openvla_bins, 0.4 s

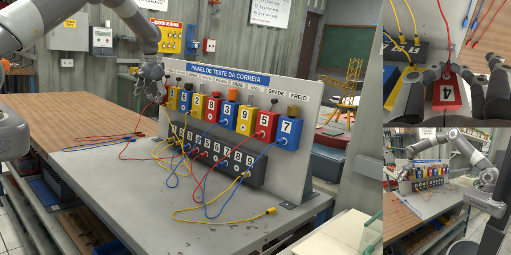R -161 -125 1358, 3 88 48, -73 -31 61, 7, tips 0 -14 175, 30 95 177, 0 16 177, -30 95 177. Base. Camera 467, 9 -96 -27

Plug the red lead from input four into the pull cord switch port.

132 122 128 128 128 128 0 128 128 128 128 128 128 128 128 128 128 128 128 128 128 128
